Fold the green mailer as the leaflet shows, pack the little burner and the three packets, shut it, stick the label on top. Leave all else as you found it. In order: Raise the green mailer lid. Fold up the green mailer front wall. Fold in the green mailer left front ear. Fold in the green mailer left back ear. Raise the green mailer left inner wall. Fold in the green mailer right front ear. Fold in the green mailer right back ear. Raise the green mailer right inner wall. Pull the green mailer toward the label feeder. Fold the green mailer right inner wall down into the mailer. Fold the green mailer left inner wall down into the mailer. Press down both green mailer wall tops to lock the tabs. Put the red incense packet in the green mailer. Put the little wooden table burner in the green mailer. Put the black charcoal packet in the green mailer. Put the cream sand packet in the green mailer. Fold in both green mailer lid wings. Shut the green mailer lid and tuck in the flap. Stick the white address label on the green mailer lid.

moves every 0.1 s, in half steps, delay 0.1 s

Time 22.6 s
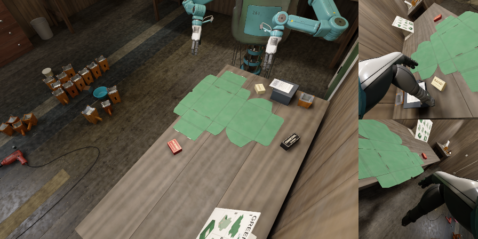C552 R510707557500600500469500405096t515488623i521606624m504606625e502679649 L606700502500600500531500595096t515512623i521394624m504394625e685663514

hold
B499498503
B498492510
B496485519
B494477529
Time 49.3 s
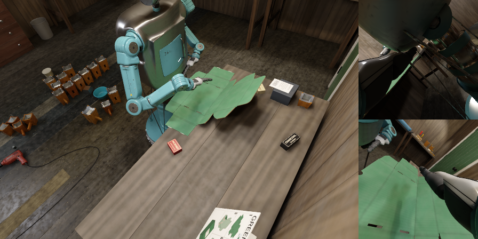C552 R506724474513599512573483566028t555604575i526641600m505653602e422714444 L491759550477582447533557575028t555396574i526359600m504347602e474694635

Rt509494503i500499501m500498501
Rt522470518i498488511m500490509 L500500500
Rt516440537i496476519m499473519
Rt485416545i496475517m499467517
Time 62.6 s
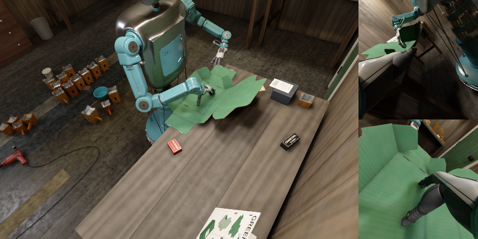C552 R517746479501600500576499565096t515487623i521606624m504606625e433716452 L549759574489595469531532589028t555396574i527357597m505349605e508692638

L504434464498508502500
L499438457498508502500
L495444450496508501500m500497496
L491450447496508501500
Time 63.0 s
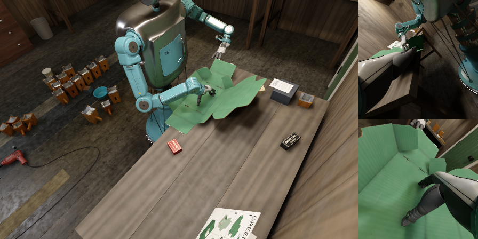C552 R518746479501600500576499565096t515487623i521606624m504606625e433716452 L549745566487594469537534587028t555396574i527357597m505350606e512689639

L486454444498508502500
L478460440497506503500m499496494
L470468440m499495493e518500492
L464476441496502501500m499495493e514502493
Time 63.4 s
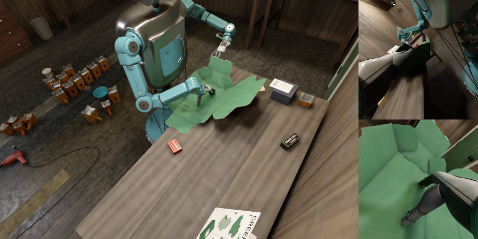C552 R518746479501600500576499565096t515487623i521606624m504606625e433716452 L545736554484593468541536584028t555396574i527356597m505350607e517689638

L460484440m499495492
L460492440498500502500m500495492
L463500447498500502500m500495492
L474502461m500496492
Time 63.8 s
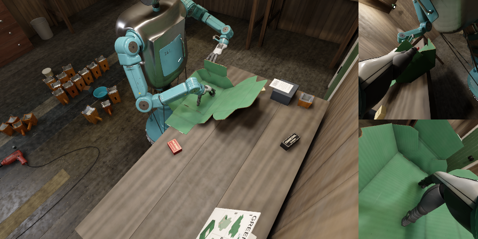C552 R518746479501600500576499565096t515487623i521606624m504606625e433716452 L536733541484593466541537583029t555396574i527356597m504348604e519691635

L505494505500500500500
L538486549502500498500m500497493
L554482573505500497500m500498494
L555478574507500497500
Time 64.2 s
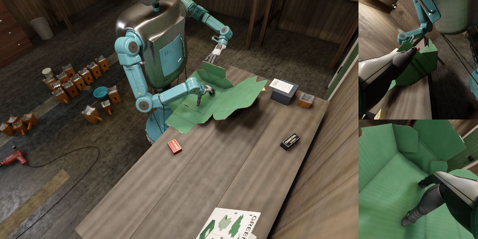C552 R517746479501600500576499565096t515487623i521606624m504606625e433716452 L538731543484593467541537583030t555396574i527356597m504345598e519690636

L556470570509500498500m500500499
L557462566509500496500
L558456560511500494500m500501505
Rm499496502 L554454553513500495500m500502506
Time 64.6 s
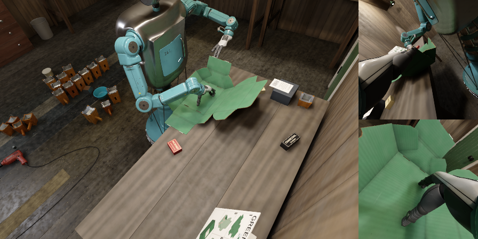C552 R517746479501600500576499565096t515487623i521606624m504606625e433716452 L549725558486595471542532585031t555396574i527356597m504344595e519683640

L536468532509500496500
Lm500502504
hold
hold
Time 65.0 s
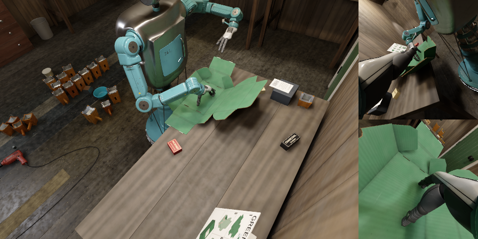C552 R517746479501600500576499565096t515487623i521606624m504606625e433716452 L557718566489597477543526587030t555396574i527356597m504346601e522679641

R498472498496502507500 L488498471
R498430500496504507500m500496501 L474494443502496500500e517490496
R500400500497504503500m500500499 L466492431e524484495
R490402498500506502500m501503499 L466492433500496498500
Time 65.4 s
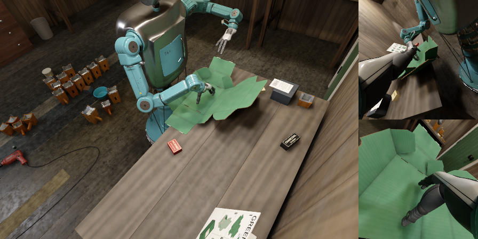C552 R517737479499600498577502563096t515487623i521606624m504603627e437714450 L553718558489597478541525588030t555396574i527356597m504346602e525677641

R467422483 L466492431500494498500
R440448464500504500500e469496473 L466492429500494500500
R423472450500504500500m500501499e437500472 L464492429500496500500
R415488447502504500500e416496473 L466492431500496500500
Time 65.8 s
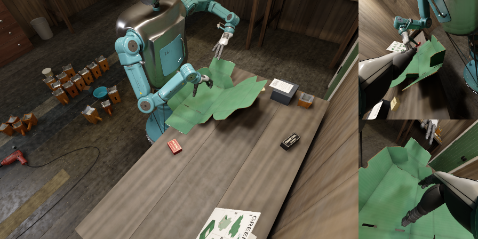C552 R508722474499600498580502560096t515487623i521606624m504606626e432713444 L546716543491597479539523589030t555396574i527356597m504346602e534673637

R414496446 L466492433500494500500
R414498446500502500500 L466494433500494500500
R414498446500504500500 L466492431500496498500
R414498446e395472491 L466492429500496498500
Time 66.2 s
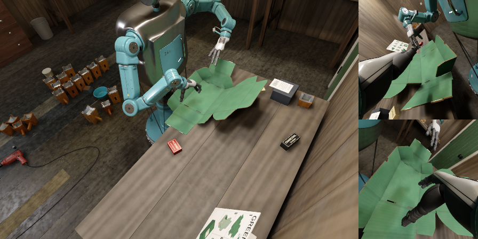C552 R490720462500600499581501559096t515487623i521606624m504606625e410709439 L539715529492598479535522591030t555396574i527356597m504347602e542679628

R415496447500502500500e396468500 L466492429500494500500
R415496447500504500500e398462508 L466492431500494500500
R414498446e402462517 L466492433502496500500
R419498449500502500500e416468527 L469492438502496498500
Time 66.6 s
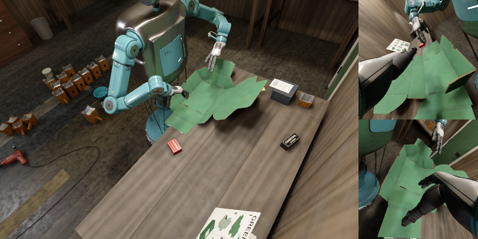C552 R474720452500600499582500557096t515487623i521606624m504606625e393704439 L533713516493598480532521592030t555396574i527356597m504347602e544690616

R450498468 L482494461
L493498486
R500500498
hold
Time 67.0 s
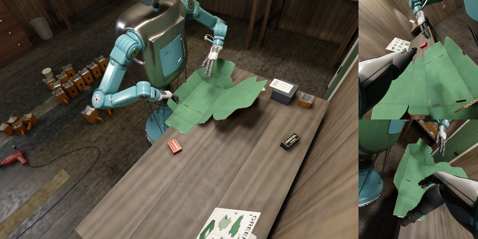C552 R463719445501600500583500556096t515487623i521606624m504606625e381699443 L529712507494598481531520593030t555396574i527356597m504347602e546696604

hold
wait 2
L500500502
hold
hold
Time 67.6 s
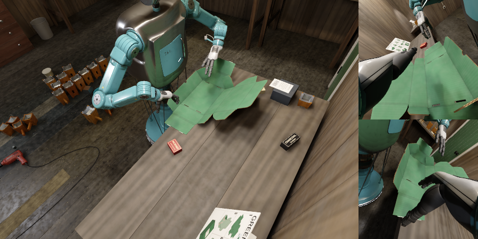C552 R463719445500600499583500556096t515487623i521606624m504606625e382699443 L529712507494598481531520593030t555396574i527356597m504347602e546696605

hold
Lt503502501i500502502
Lt519518512i498510511m500506506
Lt522547530i497520518m500521516
Lt501575544i496528521m500532520
Lt457591541i496527517m500536515
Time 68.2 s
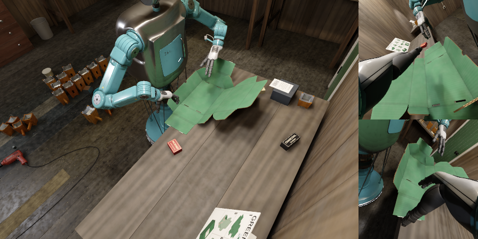C552 R463719445500600499583500556096t515487623i521606624m504606625e382699443 L529712508494598481531520593043t576423592i524370610m504360614e546696605

Lt446573523m500528508
Lt457544506i499510505
Lt476521497
hold
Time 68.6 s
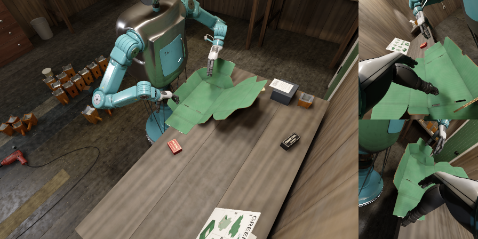C552 R463719445500600499583500556096t515487623i521606624m504606625e382699443 L529712508494598481531520593096t528503626i521392623m504392625e546696605

Rt505503501i500502499m500501500 Lt493504498
Rt533524502i501509496m500508499
Rt556554489i503526485m500525494 Lt498501500
Rt554581469i505535476m500538484
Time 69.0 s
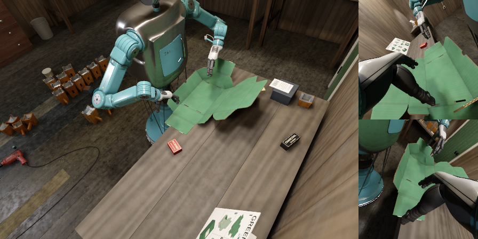C552 R463719445500600499583500556096t524492625i521607624m504608625e382699443 L529712508494598481531520593096t516512623i521394624m504394625e546696605

Rt518590453i505529477m500535480
Rt488568461m500518488
Ri501505494m500509492
Ri500503496m500505495
